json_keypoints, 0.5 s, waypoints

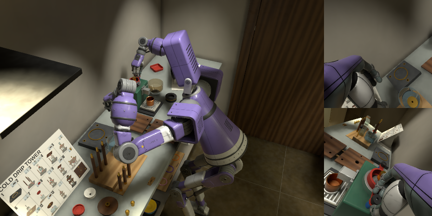R 583 -332 217, 0 0 -100, 11 99 0, 24, tips 14 27 124, 24 66 125, 6 67 125, -10 40 66. L 418 250 384, 0 0 -100, -99 15 0, 43, tips 15 -18 124, 24 -75 126, 6 -76 125, -10 -40 66. Base. Camera -230 1179 1313, 30 -71 -64, -92 -39 1
{"right": {"points": [582.4, -332.2, 336.5, 580.3, -354.1, 216.5, 585.3, -310.4, 216.5], "thumb": [14.3, 27.2, 124.0], "index": [23.7, 65.9, 125.3], "middle": [6.2, 66.5, 125.1], "ring": [-9.7, 40.0, 65.9]}, "left": {"points": [417.8, 250.7, 504.4, 387.2, 255.0, 384.3, 449.2, 245.7, 384.5], "thumb": [14.6, -17.7, 124.0], "index": [23.6, -75.1, 125.6], "middle": [6.1, -75.6, 125.1], "ring": [-9.9, -40.2, 66.2]}, "base": [0.0, 0.0, 0.000]}

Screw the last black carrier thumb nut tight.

{"right": {"points": [582.5, -334.1, 335.7, 578.4, -343.8, 215.7, 587.1, -324.6, 215.7], "thumb": [16.0, 40.2, 121.1], "index": [22.5, 56.3, 123.8], "middle": [6.2, 57.8, 123.4], "ring": [-9.7, 40.0, 65.5]}, "left": {"points": [417.9, 250.7, 504.4, 387.6, 255.0, 384.3, 449.0, 245.8, 384.5], "thumb": [14.7, -18.6, 124.0], "index": [23.6, -74.5, 125.6], "ring": [-9.9, -40.2, 66.3]}, "base": [0.1, -0.1, 0.000]}
